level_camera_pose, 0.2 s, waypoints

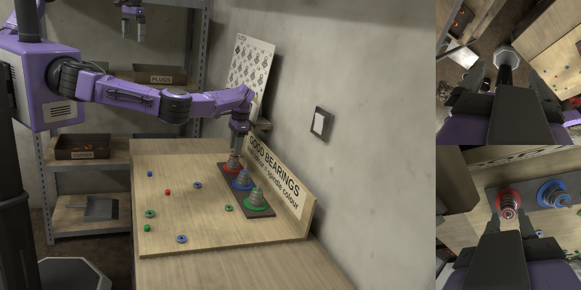R 123 503 1132, 0 100 0, 27 0 -96, 42. L -348 165 1439, 0 100 0, 78 0 -63, 94. Base. Camera 1481, 4 40 91, 99 -11 0
R531626533500600500527500404042 L413541610500600500578500437094 B500500500

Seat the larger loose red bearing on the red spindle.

R531626533500600500527500404014
